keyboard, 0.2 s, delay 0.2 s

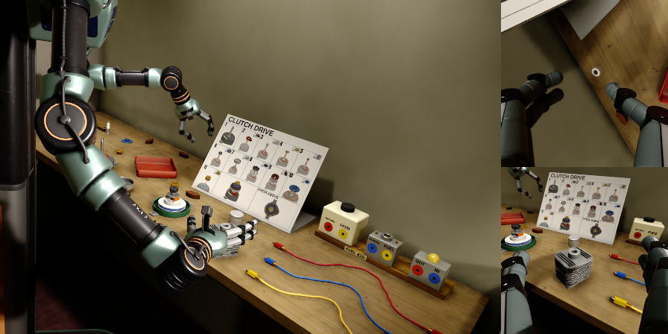R 13 461 888, 26 7 96, 96 -14 -25, 126, tips 0 -75 146, 12 74 147, -12 74 147. L -108 443 1520, 50 83 26, -83 54 -12, 50, tips 0 34 145, 12 -33 147, -12 -33 147. Base. Camera 599, 6 33 94, 99 -17 0

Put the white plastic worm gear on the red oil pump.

L> d14 f23 w24 k3 j7 x12 thumb 0 2 0
